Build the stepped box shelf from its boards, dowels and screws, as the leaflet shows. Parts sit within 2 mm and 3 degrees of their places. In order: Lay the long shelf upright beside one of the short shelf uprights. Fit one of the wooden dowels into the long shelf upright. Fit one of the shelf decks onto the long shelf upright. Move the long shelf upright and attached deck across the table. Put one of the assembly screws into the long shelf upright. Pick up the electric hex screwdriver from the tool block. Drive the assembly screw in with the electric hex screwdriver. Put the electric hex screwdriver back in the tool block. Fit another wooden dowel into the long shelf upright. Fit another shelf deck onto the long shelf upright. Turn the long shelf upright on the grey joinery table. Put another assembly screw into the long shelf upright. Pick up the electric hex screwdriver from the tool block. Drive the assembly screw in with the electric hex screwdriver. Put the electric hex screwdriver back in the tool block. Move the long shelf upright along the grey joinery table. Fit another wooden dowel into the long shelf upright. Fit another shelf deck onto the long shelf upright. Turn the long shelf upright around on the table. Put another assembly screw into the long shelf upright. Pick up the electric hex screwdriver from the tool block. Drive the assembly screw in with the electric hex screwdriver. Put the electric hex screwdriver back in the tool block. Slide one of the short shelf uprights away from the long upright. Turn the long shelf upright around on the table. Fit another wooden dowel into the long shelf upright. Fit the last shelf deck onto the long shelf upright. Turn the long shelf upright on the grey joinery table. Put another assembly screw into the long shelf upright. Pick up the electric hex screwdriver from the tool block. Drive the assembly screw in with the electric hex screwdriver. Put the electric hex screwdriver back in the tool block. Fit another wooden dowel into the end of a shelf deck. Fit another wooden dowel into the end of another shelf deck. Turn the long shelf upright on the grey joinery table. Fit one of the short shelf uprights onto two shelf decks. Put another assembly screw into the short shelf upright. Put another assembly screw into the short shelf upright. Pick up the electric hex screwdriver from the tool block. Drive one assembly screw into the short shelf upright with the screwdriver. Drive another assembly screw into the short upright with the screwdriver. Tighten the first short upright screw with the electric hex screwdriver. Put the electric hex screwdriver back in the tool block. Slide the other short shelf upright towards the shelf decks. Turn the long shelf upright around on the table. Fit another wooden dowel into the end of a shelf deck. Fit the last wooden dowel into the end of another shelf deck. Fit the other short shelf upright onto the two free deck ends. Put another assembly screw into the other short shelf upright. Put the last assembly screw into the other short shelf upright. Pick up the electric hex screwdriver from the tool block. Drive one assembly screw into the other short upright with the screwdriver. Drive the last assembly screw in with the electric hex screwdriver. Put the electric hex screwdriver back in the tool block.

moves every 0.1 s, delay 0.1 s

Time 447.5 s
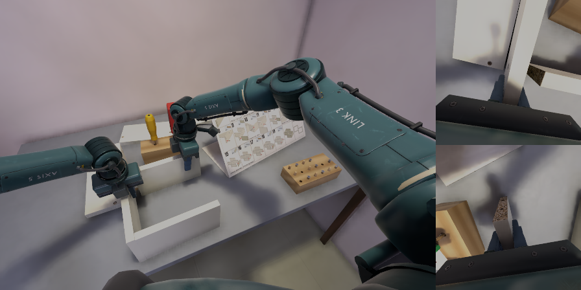C541 R472625366492600498543502410018e536539333 L433630338492598516590501543018e398546274 E478542

L502502500500501501500
R502503500501499497500 L503502501500501500500
R501503500500499498500 L503502501500502500500
hold
hold
R501502499 L501502500
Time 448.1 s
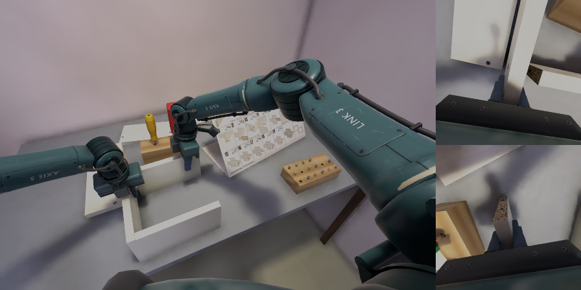C541 R472626366491600498543502410018e536539333 L433630338492598516591501541018e398546274 E478542

hold
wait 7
R504502501 L501503500501500499500
R506502502 L501504500501500498500
R506502502
hold
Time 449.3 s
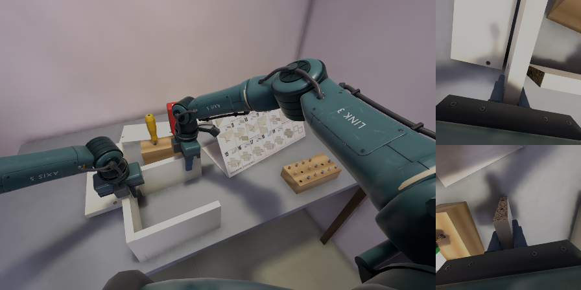C541 R473626367491600497543501410018e537539333 L433630338493598516591500541018e398546274 E478542

hold
R500502500
R499502500501501497500
R498502499
R497502498
hold
R499502500
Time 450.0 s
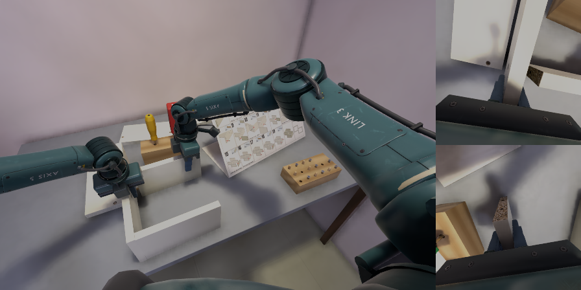C541 R473626366491600497542501409018e536539333 L433630338492598516591500541018e398546274 E478542

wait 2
R499503500501500498500 L503505501501501498500
R499504500501500499500 L504505502501501497500
R498504501
R498504503
R498503503
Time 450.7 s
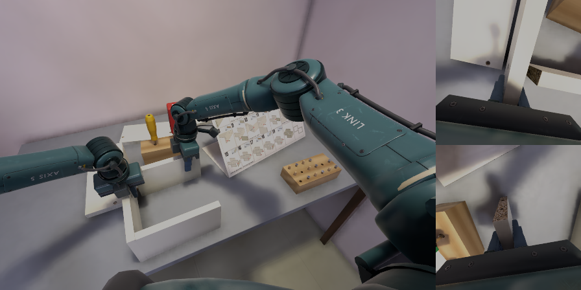C541 R472626366491600497542501409018e536540333 L434630339492598516591500541018e398546274 E478542

R498502503501501499500
R499501501
R499500500
R500499498
R500500497
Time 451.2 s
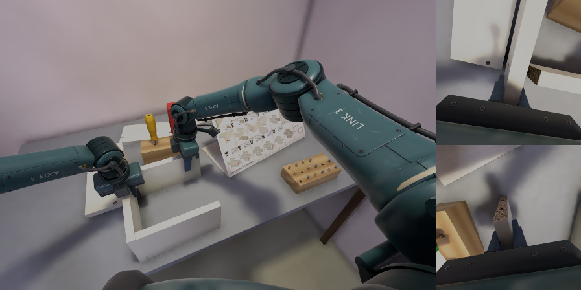C541 R472626366491600497543501410018e536540333 L434630339492598516591501541018e398546274 E478542

R500501498
R500503498
R500504499
R499504500
R498504502
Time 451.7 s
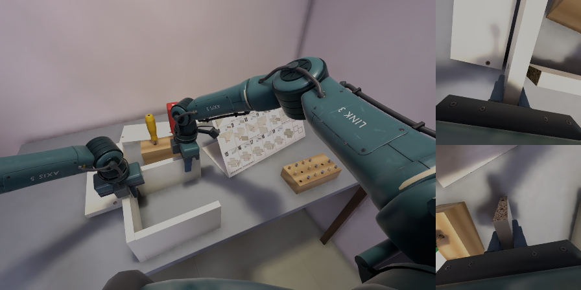C541 R473626365491600498541502409018e537539333 L434630339492598516591500541018e398546274 E478542

R498504503
hold
R499504500
R497504499 L505505502502502496500
R494505498500500500500
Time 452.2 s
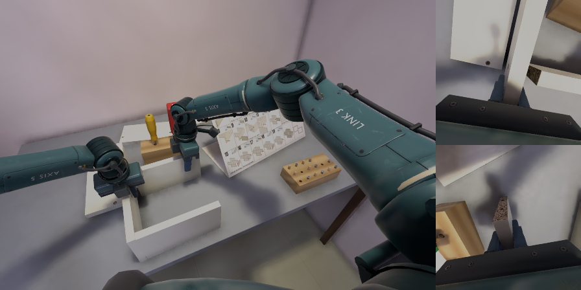C541 R472626366491600498542501409018e536539333 L434630339492598516591500541018e398546274 E478542

R492505497 L507505503502503496500
R490505496499500501500 L508505503502503495500
R489505495499500502500 L509505504
R487506494 L510505504503504494500
R486506494499500503500 L511505505
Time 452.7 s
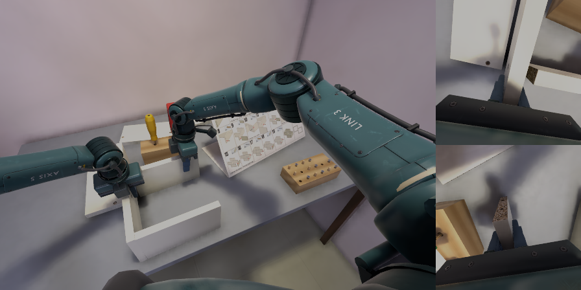C541 R471626366491600497542501409018e535540333 L433630339492598516591500541018e398546274 E478542

R484506493 L512505505503505494500
L512505505503505493500
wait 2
R485507493498500505500 L514505506
R484507493 L515505507504506492500
R482508492498500507500 L517505507504507491500
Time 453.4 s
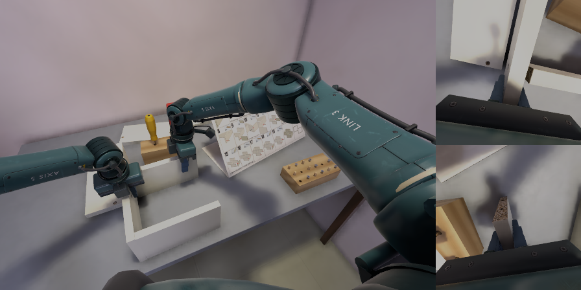C541 R470626365491600497542501409018e534540333 L433630339492598516591500541018e398547274 E478542

R481509491497500507500 L519505508505508490500
R480509491497500508500 L521505509505508489500
R479510490497500509500 L522505510505509489500
hold
L522505509
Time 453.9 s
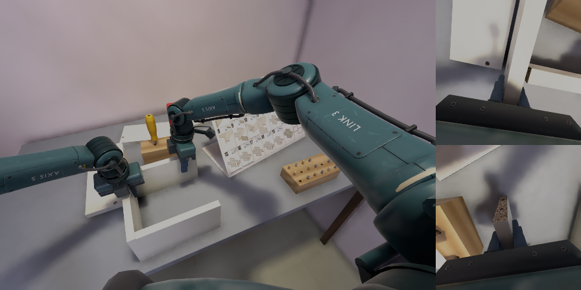C541 R469626365489599496542501409016e534541333 L433630340493598516592500540018e398547275 E478542

hold
hold
R485508493499499504500 L518505507504506491500
R489507494500499501500 L514505505504504493500
R492506496501499499500 L510505503503503495500e497501497
R496505498502499496500 L505505501502501497500e498500498
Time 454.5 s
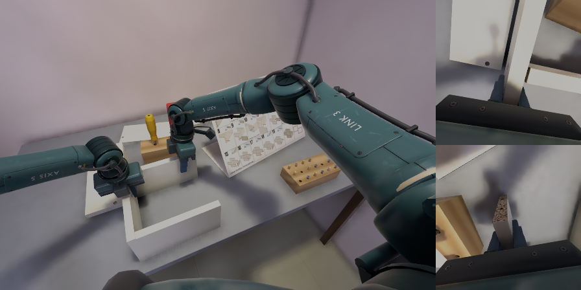C541 R469626365488599496542501409018e535541333 L433630339493598516592500540018e398547274 E478542

R499504499503499494500 L501505499501499499500e498500498
R503503500504499492500 L498505498500498500500e499500499
R503504501 L497505497
R503504501503500493500
hold
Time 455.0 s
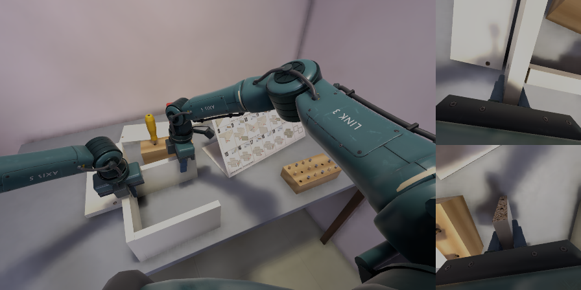C541 R469626364490600498542502409017e534540332 L433630339493598516591500541018e398546274 E478542

hold
R502503500501500496500 L500505499500500500500
R501503500501500497516 L502505500500501499522
hold
L501502500501500499500
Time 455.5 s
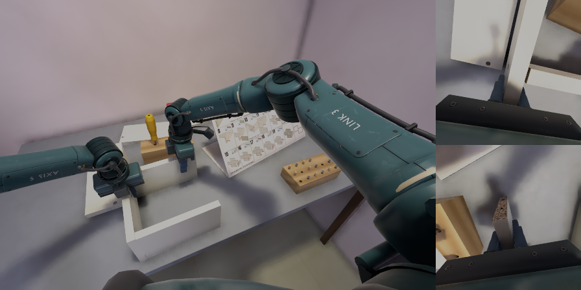C541 R469626364491600498542502409019e533540332 L433630339492598516591500542018e398546274 E478542

L500499500
R500499500500500500500
hold
hold
hold
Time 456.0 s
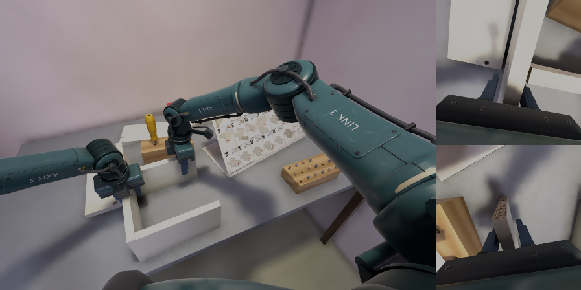C541 R469626364493600498542501409034e533539332 L434631338494598517591499541040e398546273 E478542

R500499500 L500498500
R500488500 L500484500
R500475500 L500467500
R501462500 L500452500
R502457500e507472500 L500446500
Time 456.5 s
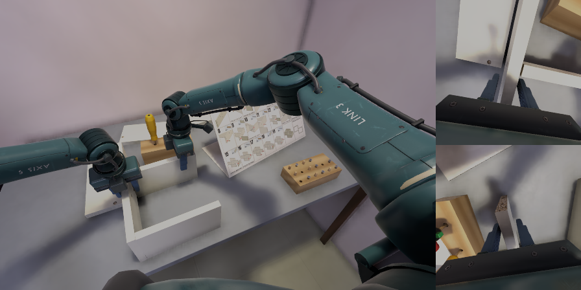C541 R469619364493600499542502409034e534536332 L434622338494598517591499541040e397542273 E478542

R501462500e505476499 L500452500
R500472500e502484499 L500465499
R500486501 L500482500
R500496501 L500494500
L500500500
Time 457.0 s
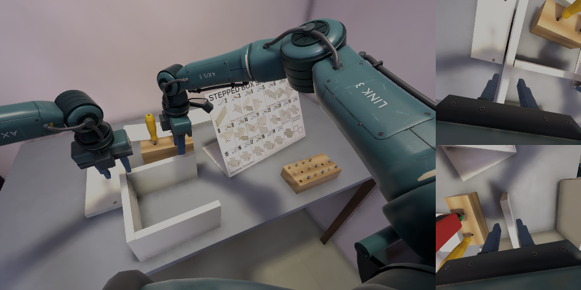C541 R470604364493600499542502409034e537525332 L434602338494598517591499541040e394531270 E478542

hold
hold
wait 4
R502490499
R505478498
R509469498
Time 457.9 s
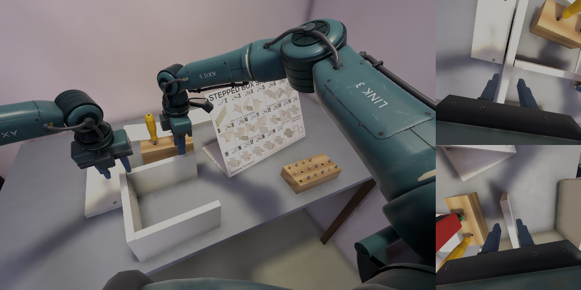C541 R470602364493600498542501409034e537524332 L434603338494598517591499541040e394531270 E478542

R511467497
R512473496
R512483496
R508492497
hold
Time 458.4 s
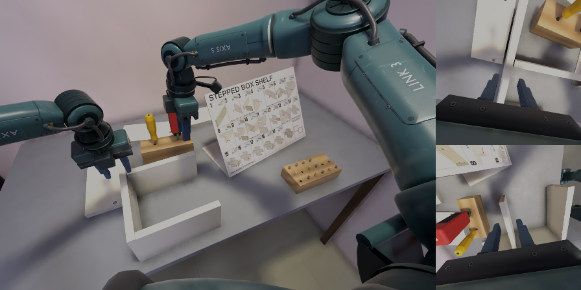C541 R476588362493600499542502409034e545515331 L434602338494598517591499541040e394531270 E478542

hold
hold
hold
L503491493496500498500
L506485485492500497500
L507493482491499497500
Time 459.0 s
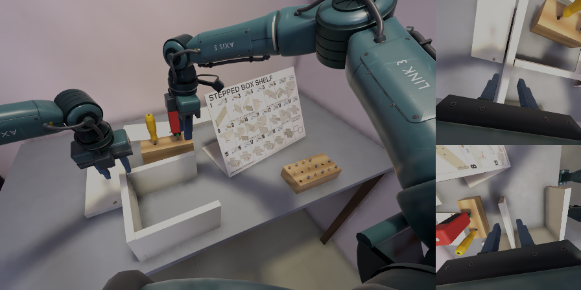C541 R477587362493600499542501409034e546515330 L434601337495599514591499541040e394531270 E478542

L507505483491499497500
L504508489494500498500
hold
hold
hold
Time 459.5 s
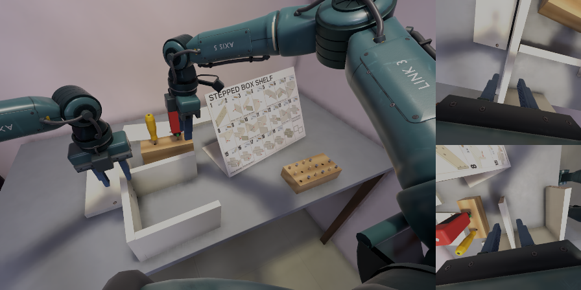C541 R477587362493600499542501409034e546515331 L437601330499600503591500542040e394531270 E478542

L500500500
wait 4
L500512500
L500525499499500501500
L500534499e504512504
L501535500
L500536500
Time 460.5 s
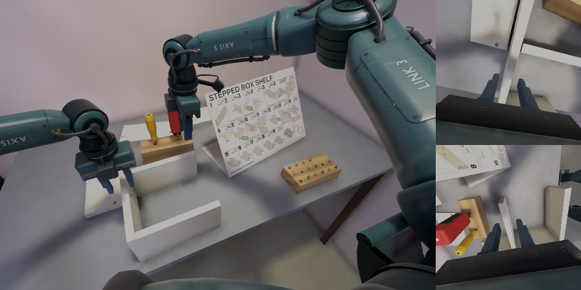C541 R477587362493600499542501409034e546515330 L437610330498600502591501542040e395535271 E478542

L500535500
L500531500
L500524500
L500513500
L500504500
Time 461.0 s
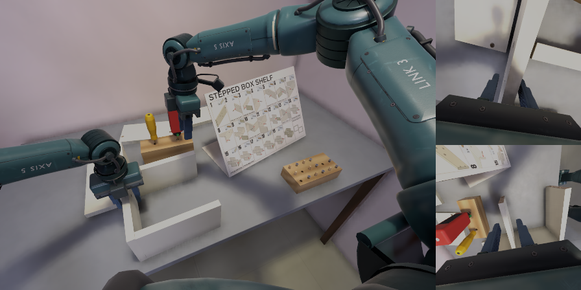C541 R477587362493600499542501409034e546515330 L437627330498600502591501542040e397543273 E478542

hold
hold
L500500500500500500460
hold
hold
hold
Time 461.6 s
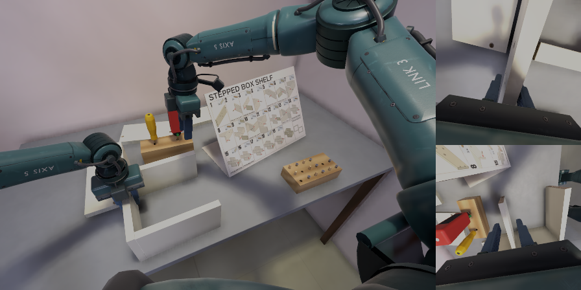C541 R477587362493600499542501409034e546515330 L437628330498600502591501542025e397544273 E478542

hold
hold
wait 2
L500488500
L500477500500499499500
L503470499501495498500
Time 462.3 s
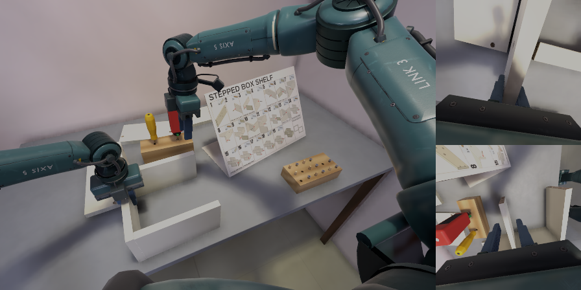C541 R477587362493600498542501409034e546515330 L437627329497600501591502542018e397543273 E478542

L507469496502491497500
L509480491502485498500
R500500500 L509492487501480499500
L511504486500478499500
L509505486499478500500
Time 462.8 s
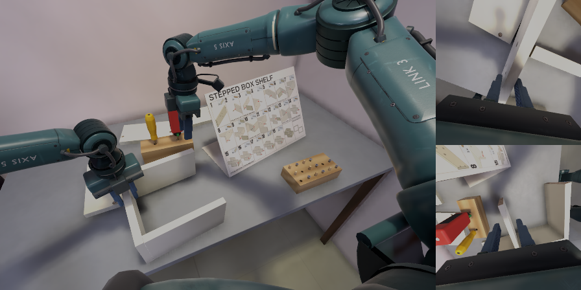C541 R477587362493600499542501409034e546515331 L441616326498600503577499564025e395538271 E478542

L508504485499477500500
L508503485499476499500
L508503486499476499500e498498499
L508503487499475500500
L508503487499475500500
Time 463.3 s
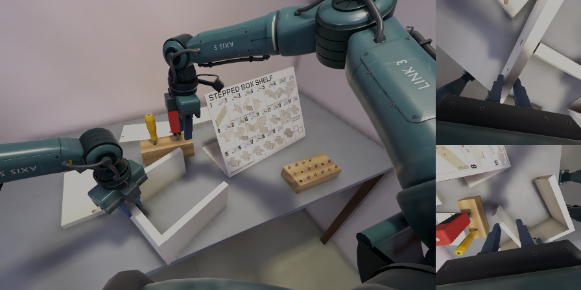C541 R477587362493600499542501409034e546515331 L446617319498600502546500589022e394538271 E478542

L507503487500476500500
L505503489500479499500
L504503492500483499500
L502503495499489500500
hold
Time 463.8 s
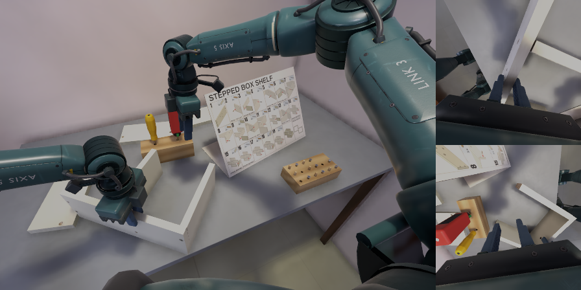C541 R477587362493600499542501409034e546515331 L449617313498600501514499599020e394537271 E478542

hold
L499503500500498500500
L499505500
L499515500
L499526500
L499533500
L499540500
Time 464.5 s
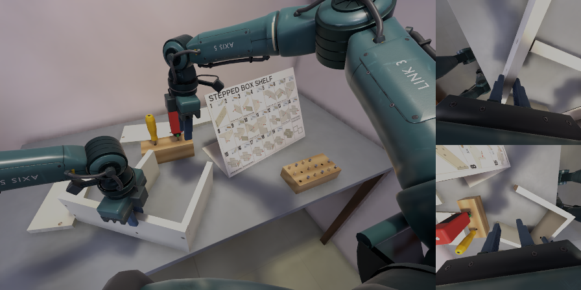C541 R476587363493600499542502409034e546515331 L449617314497600501513500599020e394538272 E478542

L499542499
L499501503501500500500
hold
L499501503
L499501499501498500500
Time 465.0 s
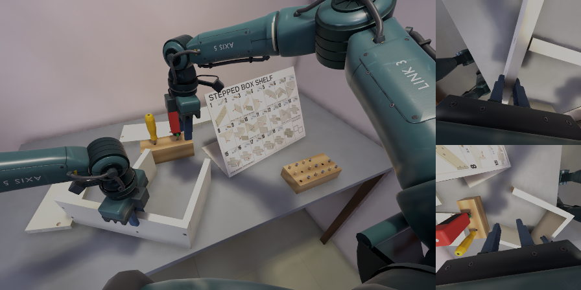C541 R477588362493600498542501409034e546515330 L450618314497600501516500599018e395538271 E478542

hold
hold
R500501500 L499501500501499500522
hold
hold
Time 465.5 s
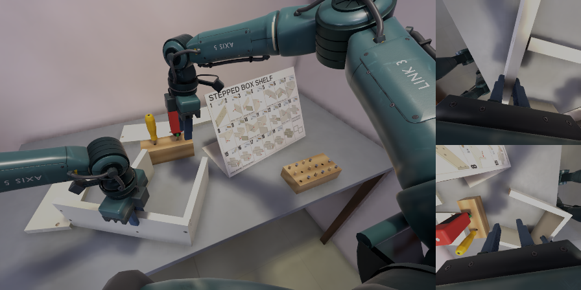C541 R477587362493600499542501409034e546515330 L449619314497600501515500599018e395539271 E478542

hold
L501500500
hold
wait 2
L500499500
L500489500
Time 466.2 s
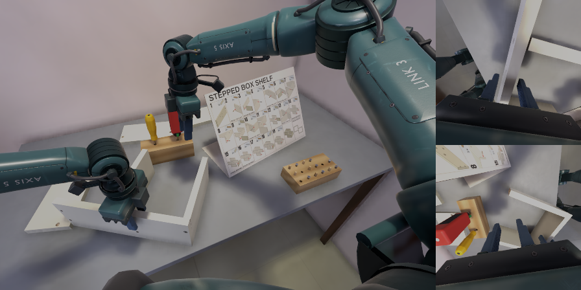C541 R477587362493600499542501409034e546515331 L449619314497600501514499599040e394539271 E478542

L500477500
L500472500
L500474499
L500483500
L499493500
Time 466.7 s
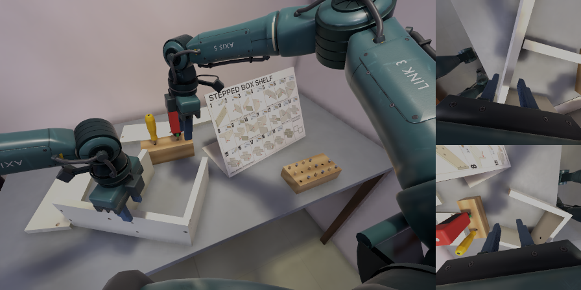C541 R477587362493600499542501409034e546515331 L449607314497600502514499599040e393533270 E478542

hold
L500500500
hold
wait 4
L503491496501499500500
L507481492
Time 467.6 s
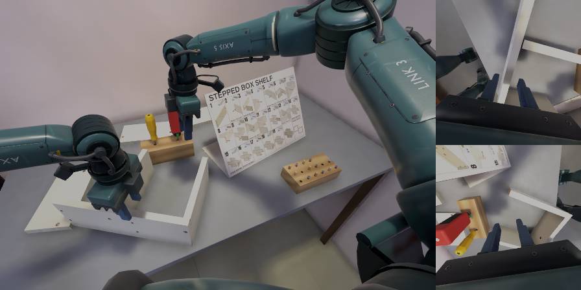C541 R477587362493600499542501409034e546515331 L449606314497600501514499599040e393533270 E478542

L511473486
L513472481
L513480481499501500500e502484499
L511491484e503490501
L507498491
